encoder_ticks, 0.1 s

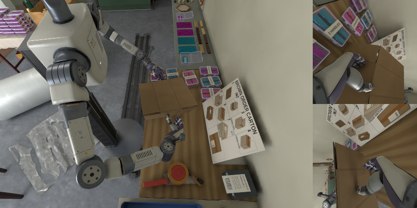R joints 5 55 -32 88 131 -44 26, 460 -219 963, -10 99 -1, 76 7 -64, 68, tips 16 7 125, 21 89 125, 4 90 125, -12 90 121, -27 90 109. L joints -4 49 -38 110 88 -14 67, 421 104 961, 12 -99 -2, -76 -10 64, 70, tips 15 -5 124, 21 -89 125, 4 -90 125, -14 -90 122, -28 -92 108. Torso joints 853. Base. Camera 356 -630 1719, 2 56 -82, 99 -10 -5
2107,2669,1686,3055,3534,1546,2346,68,16,7,125,21,89,125,4,90,125,-12,90,121,-27,90,109,2006,2610,1617,3295,3049,1891,2805,70,15,-5,124,21,-89,125,4,-90,125,-14,-90,122,-28,-92,108,853,0,0,2048

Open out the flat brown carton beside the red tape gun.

2171,2735,1623,3089,3504,1549,2540,69,16,5,125,21,90,125,4,90,125,-12,90,121,-27,92,108,2098,2613,1604,3298,2974,1753,3036,70,15,-5,124,21,-89,125,4,-90,125,-14,-90,122,-28,-92,109,853,0,0,2048
